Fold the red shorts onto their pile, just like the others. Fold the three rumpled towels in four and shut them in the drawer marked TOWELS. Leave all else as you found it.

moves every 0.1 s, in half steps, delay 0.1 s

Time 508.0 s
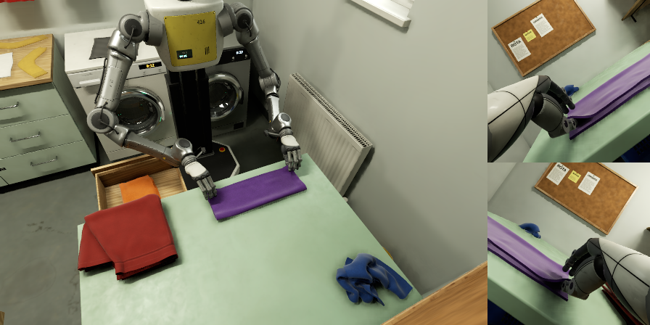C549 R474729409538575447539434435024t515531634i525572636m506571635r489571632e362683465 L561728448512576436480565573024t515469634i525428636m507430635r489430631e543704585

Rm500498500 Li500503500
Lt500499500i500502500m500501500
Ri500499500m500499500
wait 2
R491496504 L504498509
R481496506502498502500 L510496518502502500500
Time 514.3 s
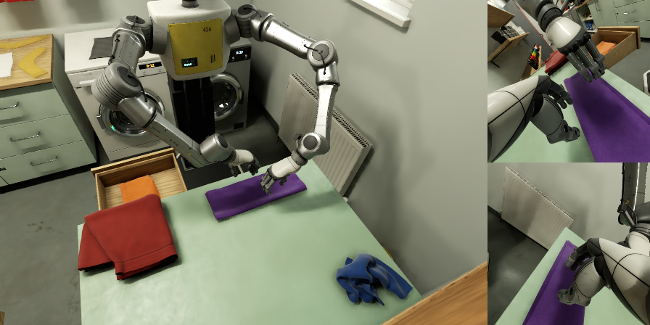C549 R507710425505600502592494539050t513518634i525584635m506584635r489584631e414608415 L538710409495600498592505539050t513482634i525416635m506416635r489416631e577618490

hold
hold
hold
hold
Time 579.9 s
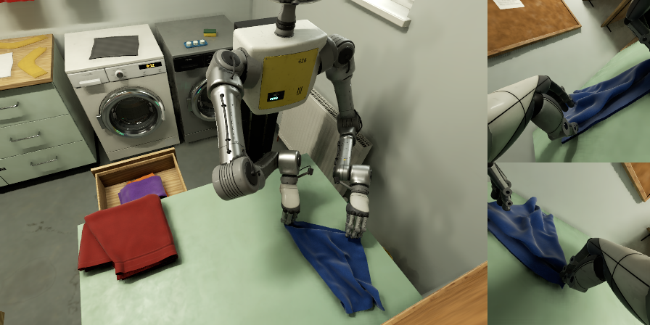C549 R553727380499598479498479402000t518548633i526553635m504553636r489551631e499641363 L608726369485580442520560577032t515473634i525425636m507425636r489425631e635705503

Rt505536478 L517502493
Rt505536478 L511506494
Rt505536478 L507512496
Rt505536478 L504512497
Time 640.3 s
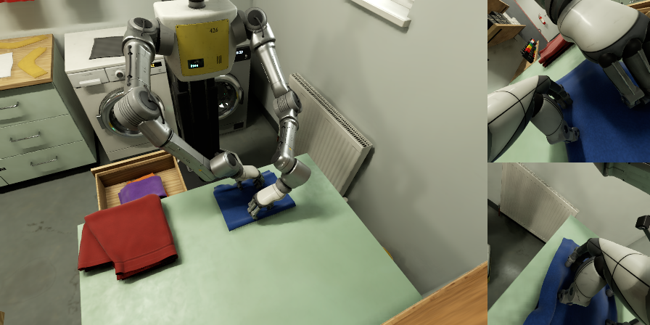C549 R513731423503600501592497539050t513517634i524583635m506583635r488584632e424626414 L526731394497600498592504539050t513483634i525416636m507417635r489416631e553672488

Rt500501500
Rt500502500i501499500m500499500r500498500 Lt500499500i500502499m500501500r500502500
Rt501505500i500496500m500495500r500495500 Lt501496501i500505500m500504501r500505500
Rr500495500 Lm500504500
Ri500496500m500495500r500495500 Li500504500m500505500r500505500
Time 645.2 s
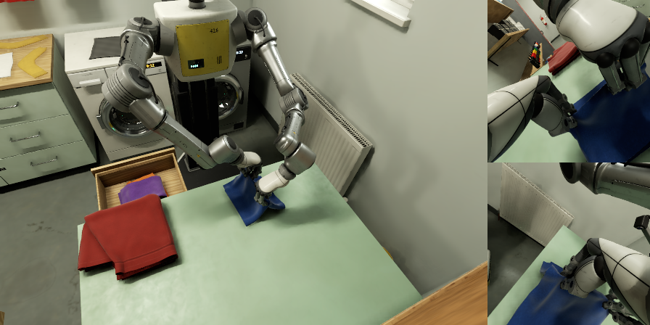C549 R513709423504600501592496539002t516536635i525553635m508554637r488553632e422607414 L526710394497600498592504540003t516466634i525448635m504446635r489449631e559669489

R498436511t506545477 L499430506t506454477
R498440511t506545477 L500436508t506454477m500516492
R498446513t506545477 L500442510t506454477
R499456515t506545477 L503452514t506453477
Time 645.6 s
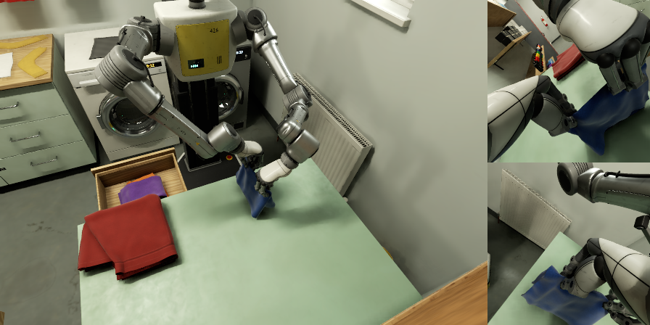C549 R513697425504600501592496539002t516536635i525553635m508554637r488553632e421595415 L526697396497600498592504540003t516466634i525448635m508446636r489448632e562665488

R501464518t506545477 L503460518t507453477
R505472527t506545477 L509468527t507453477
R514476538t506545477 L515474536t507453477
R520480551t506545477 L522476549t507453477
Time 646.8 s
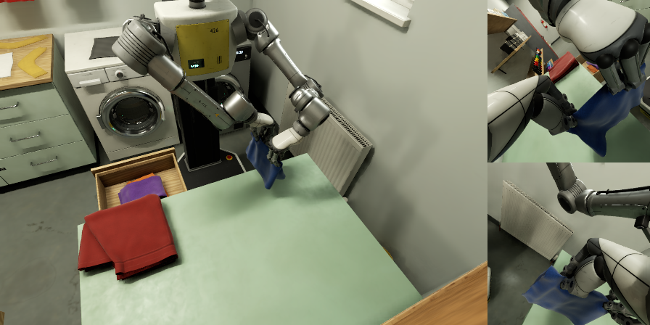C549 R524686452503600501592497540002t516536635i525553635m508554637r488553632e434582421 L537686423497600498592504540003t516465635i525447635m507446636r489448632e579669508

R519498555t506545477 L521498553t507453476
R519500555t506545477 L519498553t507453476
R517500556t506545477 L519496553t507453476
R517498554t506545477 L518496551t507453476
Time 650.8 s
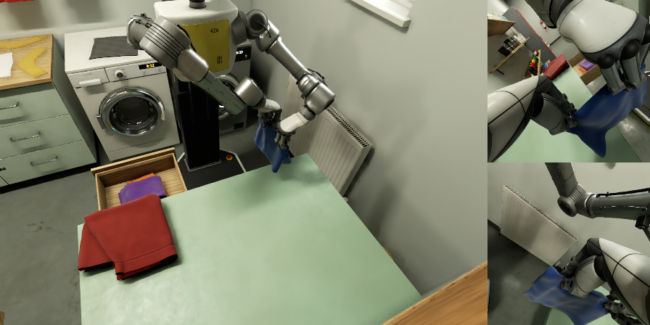C549 R533686473503600501592497540002t516536635i525553635m508554637r488553632e449581428 L545686443496600498592504540003t516465635i525447635m507446636r489448632e587672529

Rt506545477 Lt507454476 B488470500
Rt506545477 Lt507454476 B484461499
Rt506545477 Lt507453476 B481453499
Rt506545477 Lt507453476 B479446499
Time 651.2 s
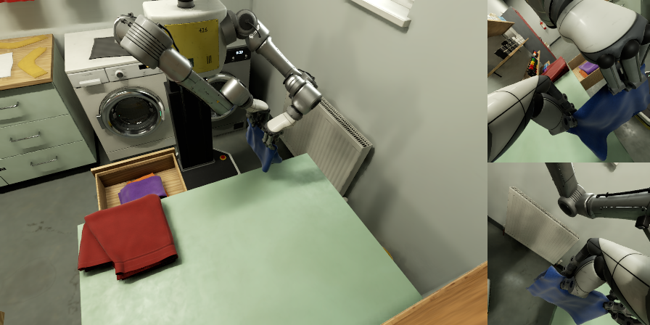C549 R518686472503600501592497540002t516536635i525553635m508554637r488553632e436581427 L530686443496600498592504540003t516465635i525447635m507446636r489448632e575672528

Rt506545477 Lt507453476 B477441500
Rt506545477 Lt507454476 B475437500
Rt506545477 Lt507454476 B474435499
Rt506545477 Lt507454476 B474434499
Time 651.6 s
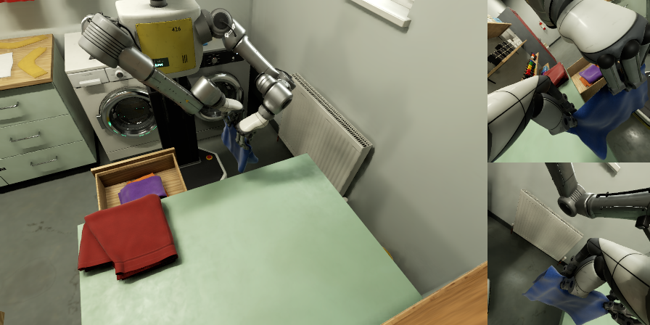C549 R491686471503600501592497540002t516536635i525553635m508554637r488553632e411581427 L504686442496600498592504540003t516465635i525447635m507446636r489448632e550672527

Rt506545477 Lt507454476 B475435499
Rt506545477 Lt507454476 B476438499
Rt506545477 Lt507454476 B478443499
Rt506545477 Lt507454476 B480450500
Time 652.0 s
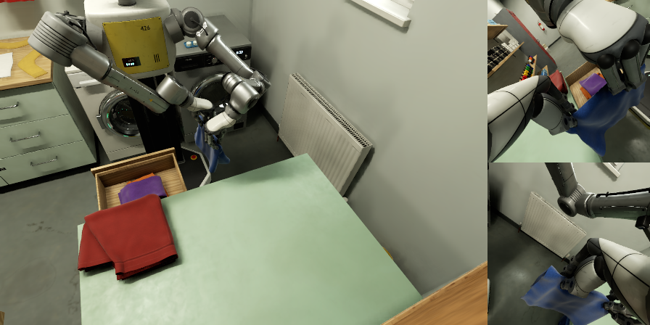C549 R465686470503600501592496540002t516536635i525553635m508554637r488553632e382581426 L478686441497600498592504539003t516465635i525447635m507446636r489448632e521672526

Rt506545477 Lt507454476 B483458500
Rt506545477 Lt507454476 B486467500
Rt506545477 Lt507454476 B490476499
Rt506545477 Lt507454476 B495486500
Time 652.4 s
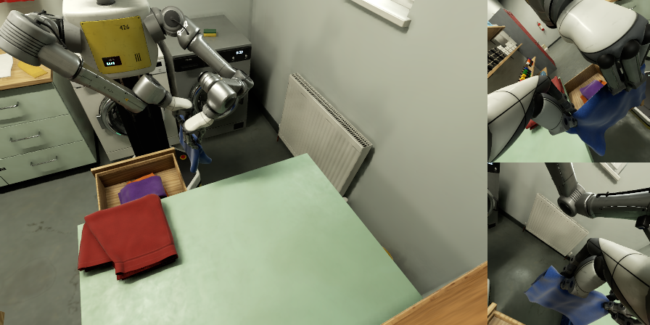C549 R444686469504600501592496540002t516536635i525553635m508554637r488553632e362582425 L457686440497600498592504539003t516465635i525447635m507446636r489448632e501672525

Rt506545477 Lt507454476
Rt506545477 Lt507454476
Rt506545477 Lt507454476
Rt506545477 Lt507454476
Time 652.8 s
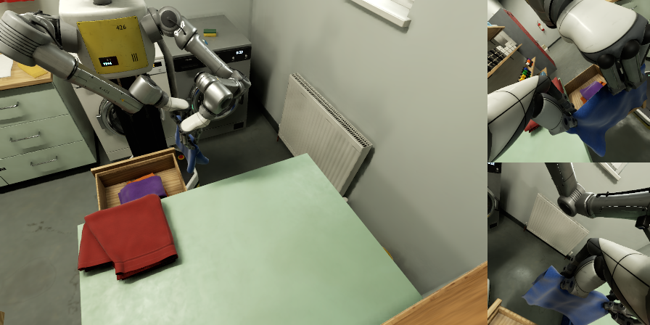C549 R442686469503600501592496539002t516536635i525553635m508554637r488553632e359582425 L455686440496600498592504539003t516465635i525447635m507446636r489448632e498672525

Rt506545477 Lt507454476
Rt506545477 Lt507454476
Rt506545477 Lt507454476
Rt506545477 L500498500t507454476
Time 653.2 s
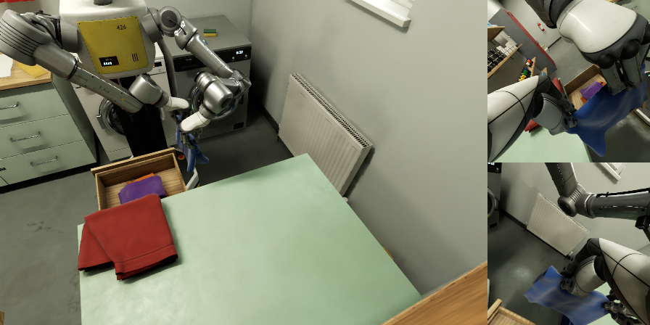C549 R442686469503600501592496539002t516536635i525553635m508554637r488553632e359581425 L455686440496600498592504539003t516465635i525447635m507446636r489448632e498672525

Rt506545477 Lt507454476
Rt506545477 Lt507454476
R496498501t506545477 L496498501t507454476
R496498501t506545477 Lt507454476
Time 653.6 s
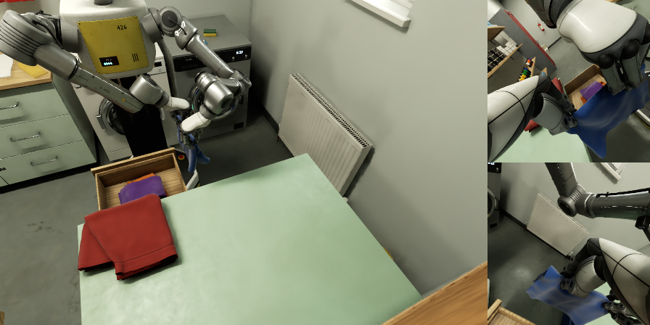C549 R443686469503600501592497540002t516536635i525553635m508554637r488553632e359581425 L455686440496600498592504539003t516465635i525447635m507446636r489448632e498672525

Rt506545477 Lt507454476
Rt506545477 Lt507454476
Rt506545477 Lt507454476
Rt506545477 Lt507454476
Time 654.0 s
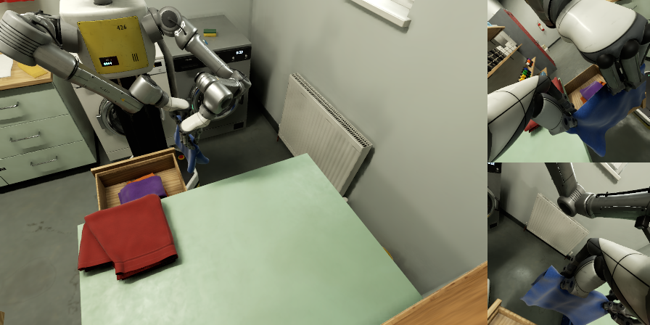C549 R442686469503600501592496540002t516536635i525553635m508554637r488553632e359582425 L455686440496600498592504539003t516465635i525447635m507446636r489448632e498672525

Rt506545477 Lt507454476
Rt506545477 Lt507454476
Rt506545477 Lt507454476
Rt506545477 Lt507454476
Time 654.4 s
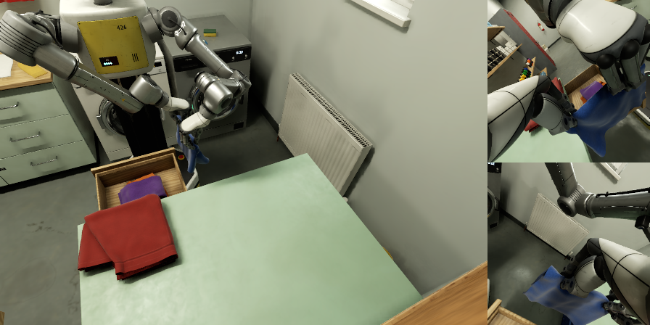C549 R442686469503600501592496540002t516536635i525553635m508554637r488553632e359582425 L455686440497600498592504539003t516465635i525447635m507446636r489448632e498672525

Rt506545477 Lt507454476
Rt506545477 Lt507454476
Rt506545477 Lt507454476
Rt506545477 Lt507454476
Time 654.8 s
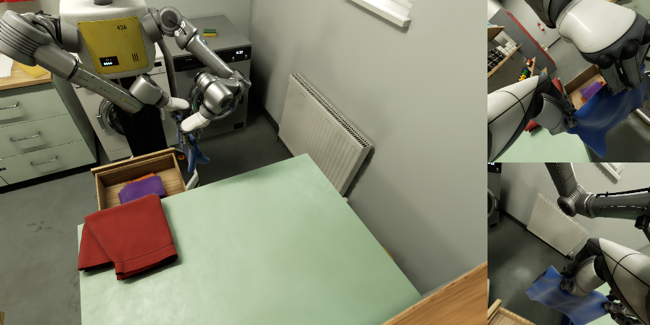C549 R442686469503600501592496540002t516536635i525553635m508554637r488553632e359582425 L455686440497600498592504539003t516465635i525447635m507446636r489448632e498672525

Rt506545477 Lt507454476
Rt506545477 Lt507454476
Rt506545477 Lt507454476
Rt506545477 Lt507454476
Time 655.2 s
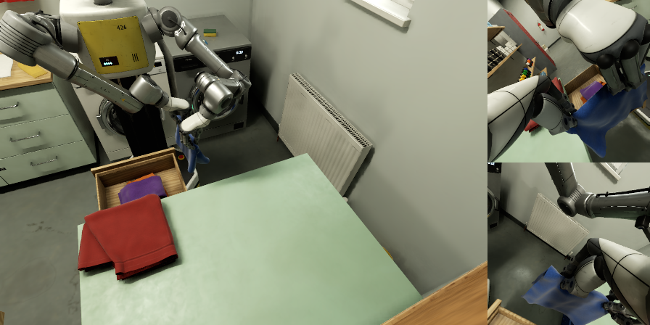C549 R442686469503600501592496540002t516536635i525553635m508554637r488553632e359582425 L455686440497600498592504539003t516465635i525447635m507446636r489448632e498672525

Rt506545477 Lt507454476
Rt506545477 Lt507454476
Rt506545477 Lt507454476
Rt506545477 Lt507454476
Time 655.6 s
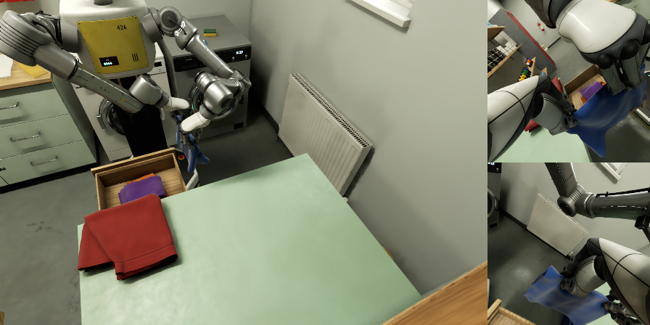C549 R442686469503600501592496540002t516536635i525553635m508554637r488553632e359582425 L455686440497600498592504539003t516465635i525447635m507446636r489448632e498672525

Rt506545477 Lt507454476
Rt506545477 Lt507454476
Rt506545477 Lt507454476
Rt506545477 Lt507454476
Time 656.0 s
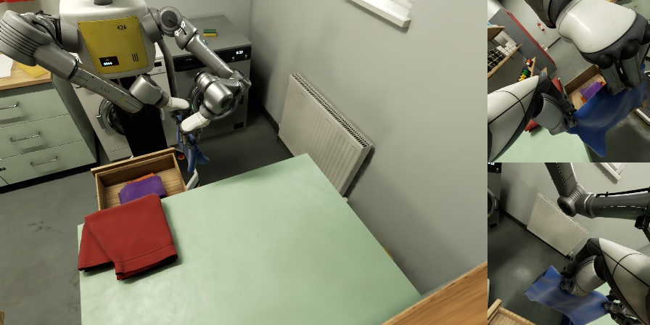C549 R442686469503600501592496540002t516536635i525553635m508554637r488553632e359582425 L455686440497600498592504539003t516465635i525447635m507446636r489448632e498672525

Rt506545477 Lt507454476
Rt506545477 Lt507454476
Rt506545477 Lt507454476
R498502502t506545477 L498500502t507454476
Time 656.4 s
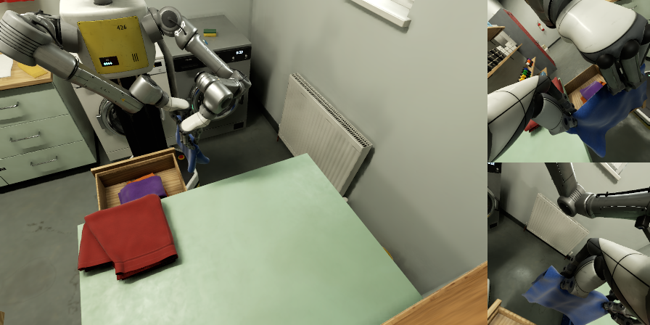C549 R442686469503600501592496540002t516536635i525553635m508554637r488553632e359582425 L455686440497600498592504539003t516465635i525447635m507446636r489448632e498672525

R501510504502500498500t506545477 L500508502502500498500t507454476
R501520504503500493500t506545477 L503520504503500493500t507454476
R503530504502500491500t506545477 L505530503504500491500t507454476
R503538504504500491500t506545477 L505536503504500491500t507454476
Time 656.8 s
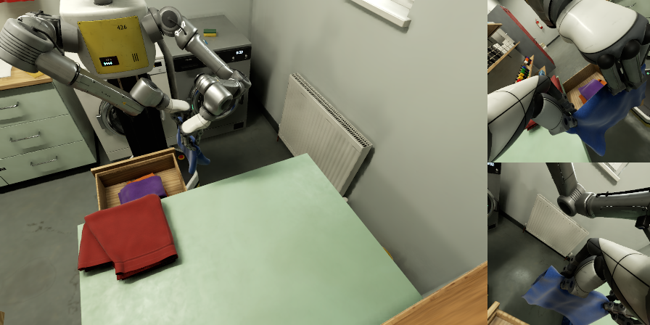C549 R443689470506600502592494540002t516536635i525553635m508554637r488553632e358586423 L456689441499600500592501539003t516465635i525447635m507446636r489448632e498672525

R503542506504500489500t506545477 L504540501504500489500t507453476
R501544504506502487500t506545477 L502544502504500489500t507453476
R498546502506502487500t506545477 L500544502504500487500t507453476
R496548501506500489500t506545477 L498544500504500487500t507453476
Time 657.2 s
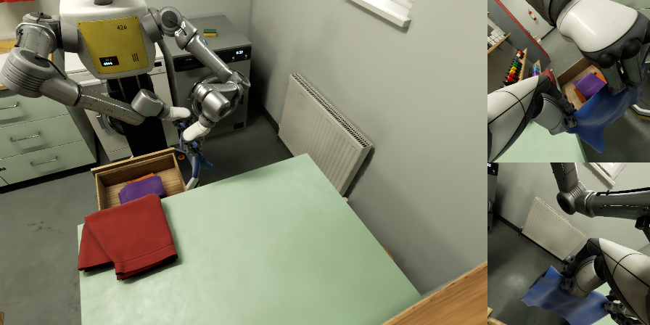C549 R445697470512599505591487539002t516536634i525553635m508555637r488553632e355602418 L457697441505600503592494539003t516465635i525447635m507446636r489448632e497674526

R494548501504500489500t506545477 L494544501504500489500t507453476
R492550502504500489500t506545477 L494546499504500489500t507453476
R490552500504500489500t506545477 L491550498504500489500t507453476
R487552498504500489500t506545477 L489550496504500491500t507453476
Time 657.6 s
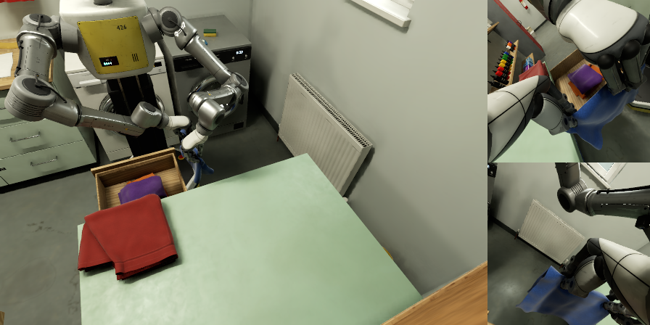C549 R445708470520598509590478539002t516536634i525553635m508555637r488553632e348620415 L457708441514599506591484539002t516465635i525448635m507446636r489448632e495676526

R483550497504500489500t506545477 L485546497504500491500t507453476
R483544495504500491500t506545477 L483540495504500489500t507453476
R481536496504500491500t506545477 L482532493502500489500t507453476
R476528492502502491500t506544477 L478526492502502491500t507453476
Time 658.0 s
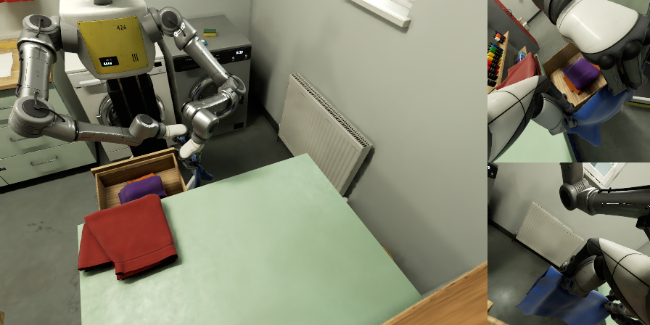C549 R442718469526596512588471538001t516536634i525553635m508555637r488553632e339638415 L455718440521597509589477538002t516465635i525448635m507446636r489448632e492679524

R469522490503502493500t506544477 L471520489t507453476
R463518487503500495500t506544477 L464514485501500496500t507453476e472514473
R454516485503500495500t506544477 L456512482501500496500t507453476
R450512483501500496500t506544477 L451510481501500494500t507453476
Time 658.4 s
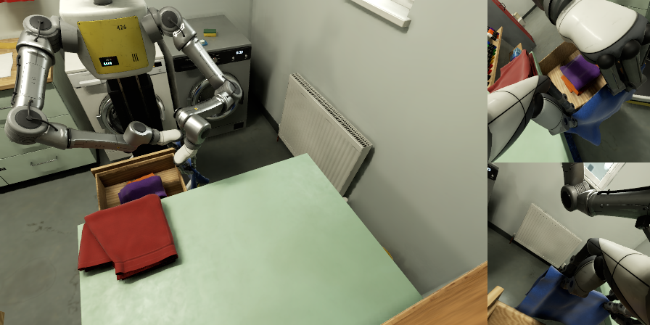C549 R437722467530594513587467537001t516537634i525553635m508555637r488553632e329648416 L450722438524597510589474538002t516466635i525448635m507446636r489449632e488681520

R448512482501500496500t506544477 L449510479501500494500t507453476
R449514479503500495500t506544477 L451510479501500496500t507453476
R451516481503500495500t506544477 L453514481501500496500t507453476
R454516483t506544477 L456514482501500496500t507453476
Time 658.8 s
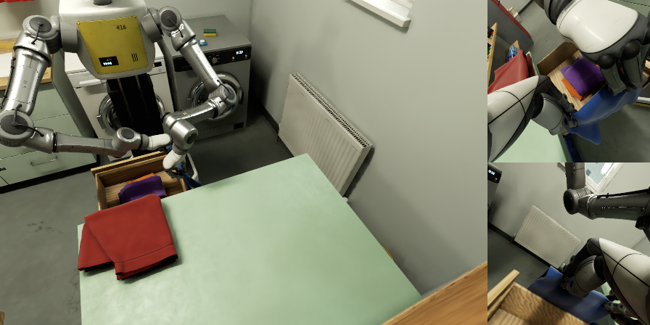C549 R426725462534593514586463537001t516537634i525553636m508555637r488553632e316654417 L439725433527595512588470537002t516466635i525448635m507446636r489449632e481683514

R457518486502500498500t506544477 L458516484t507453476
R458520486t506544477 L460518485t507453476
R460522485t506544477 L460520485t507453476
R460522485500500498500t506544477 L462520485500500498500t507453476
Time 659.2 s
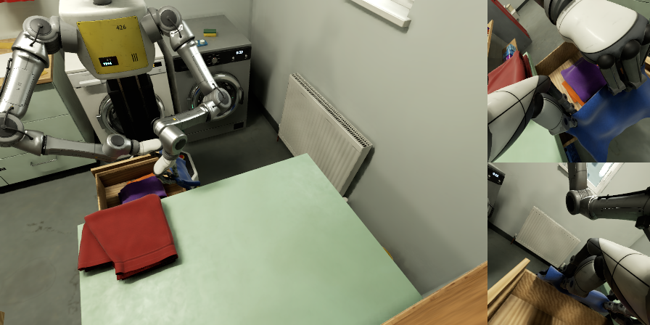C549 R418729459535592515585462536001t516537634i525553636m508555637r488553632e304658420 L430729430529595513587468537002t516466635i525448635m507446636r489449632e475685508

R460522485t506544477 L462522485t507453476
R460522485t506544477 L462520485t507453476
R462524485t506544477 L462522485t507453476
R463524487t506544477 L462522485t507453476
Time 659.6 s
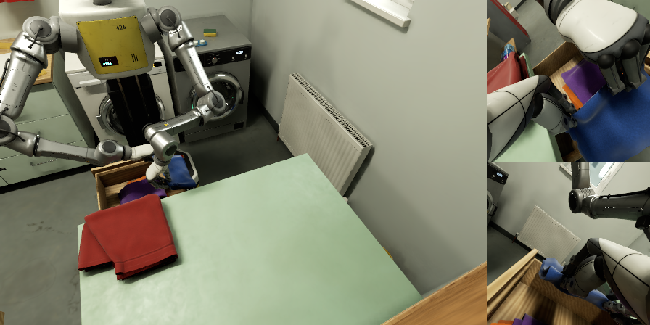C549 R410734455536592515585461536001t516537634i525553636m508555637r488553632e295661424 L422734426530595513587468537002t516466635i525448635m507446636r489449632e469687504

R463524487t506544477 L463522487t507453476
R463524487t506544477 L465522487t507453476
R465524487t506544477e466522525 L464524485t507453476
R465524487t506544477e468522525 L465524487t507453476
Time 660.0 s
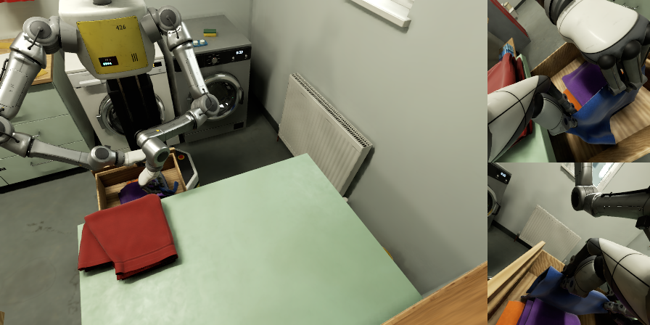C549 R402739452536592515585461536001t516537634i525553636m508555637r488553632e288664427 L415739423529595513587468537002t516466635i525448635m507446636r489449632e463688501

R463526487t506544477e471516520 L463522487t507453476
R465524487t506544477e476508515 L465522487t507453476
R465524487498500502500t506544477 L467524486498500502500t507453476
R467524488499500504500t506544477 L467524486497500505500t507453476
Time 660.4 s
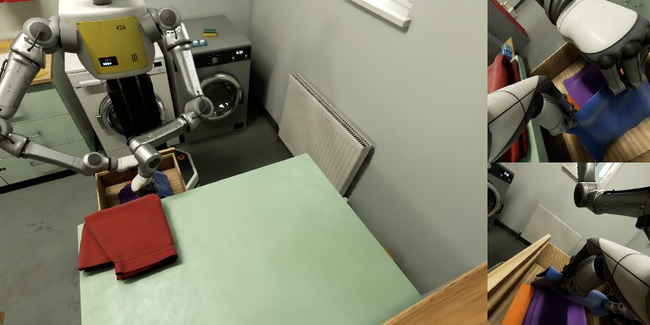C549 R395744449536592515585461536001t516537634i525553636m508555637r488553632e282667431 L408744420530595513587468537002t516466635i525448635m507446636r489449632e456689497

R467522490499500506500t506544477 L469520488497500505500t507453476
R472518491499500504500t506544477 L474516491497500505500t507453476
R478514492497500505500t506544477 L480514494t507453476
R485510497t506544477 L487510496498500502500t507453476
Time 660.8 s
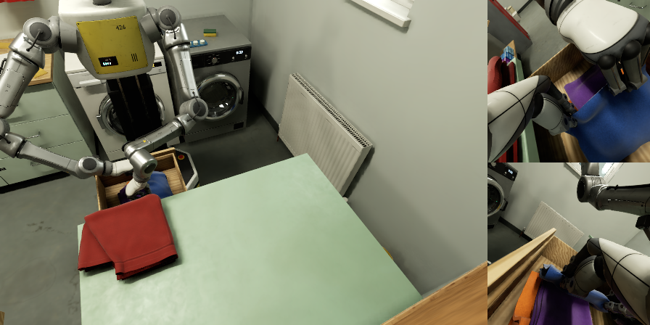C549 R388749446533593514586464537001t516537634i525553636m508555637r488553632e279667433 L400749417526596512588471538002t516466635i525448635m507446636r489449632e450689495

Rt506544477 L494502499t507453476
R498500502t506544477 Lt507453476
Rt506544477 Lt507453476
Rt506544477 L502498502t507453476
Rt506544477 Lt507453476
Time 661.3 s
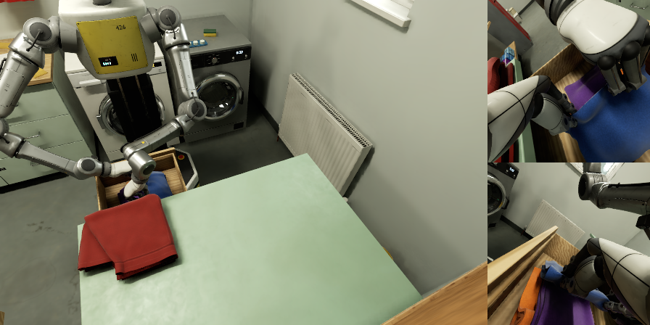C549 R386750445532594513586466537001t516537634i525553635m508555637r488553632e278667433 L399750416526596511588472538002t516465635i525448635m507446636r489449632e448690495

Rt506544477 Lt507453476
Rt506544477 Lt507453476
Rt506544477 Lt507453476
R498498502t506544477 L500498502498500500500t507453476
R496500501500500502500t506544477 L496500501498500502500t507453476
R492504500499500504500t506544477 L491504498499500504500t507453476
R487506496497500507500t506544477 L487506494497500505500t507453476
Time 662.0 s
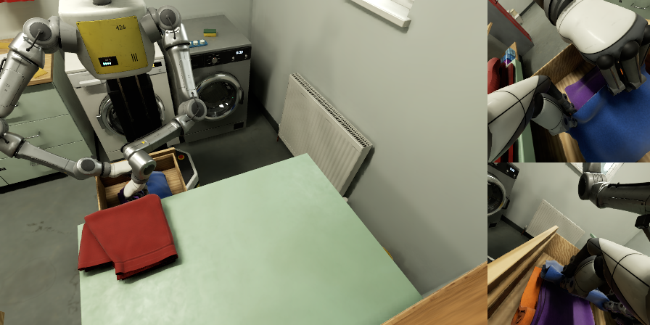C549 R386750445531594513587466537001t516537634i525553635m508555637r488553632e278666433 L398750416524596511589473538002t516465635i525448635m507446636r489449632e448690495

R483508495495500507500t506544477 L485508495495500507500t507453476
R481508496495500507500t506544477 L483510495496500509500t507453476
R480510494496500509500t506544477 L482510493496500509500t507453476
R480512494496502511500t506544477 L482510491496500509500t507453476
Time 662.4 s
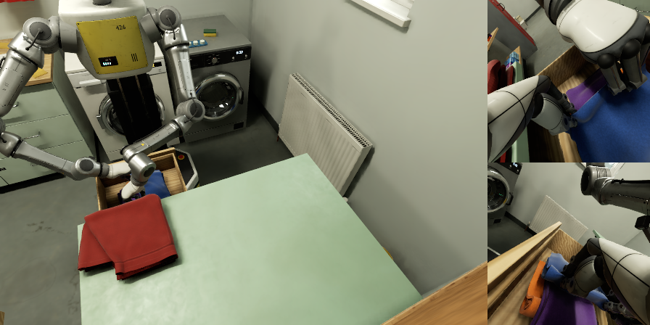C549 R382753444526596511588472538002t516536634i525553635m508555637r488553632e278664431 L395753414519598508590479539002t516465635i525448635m507446636r489448632e446691495

R482514493496500511500t506545477 L482512493496500509500t507453476
R483514495496500513500t506545477 L483514495494500511500t507453476
R485514497494500513500t506545477 L485514495492500514500t507453476
R485512497494500513500t506545477 L487514494492500514500t507453476
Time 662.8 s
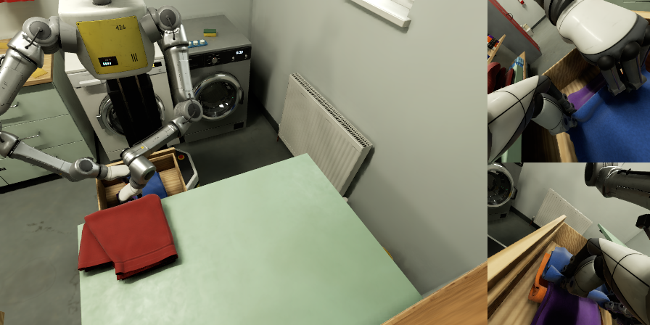C549 R378756442518598508590480538002t516536634i525553635m508555637r488553632e279660429 L390756412512599505591487539002t516465635i525447635m507446636r489448632e444691496

R487512496494500511500t506545477 L489512496494500513500t507453476
R489510498496500511500t506545477 L491508498496500509500t507453476
R492506500498500509500t506545477 L494506499497500507500t507453476
Rt506545477 Lt507453476
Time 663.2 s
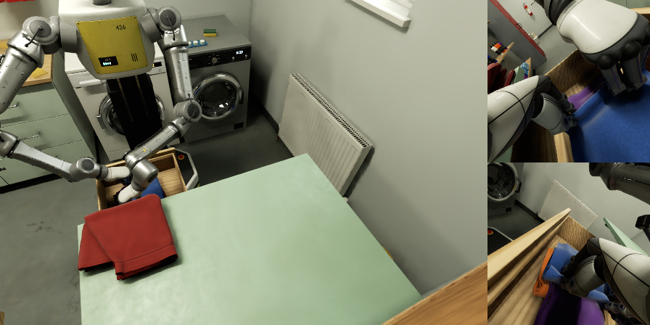C549 R375758441512599505591487539002t516536635i525553635m508555637r488553632e282657425 L388758411505600502592494539002t516465635i525447635m507446637r489448632e442693497

Rt506545477 Lt507453476
R498500502498500500500t506545477 Lt507453476
Rt506545477 Lt507453476
Rt506545477 Lt507454476
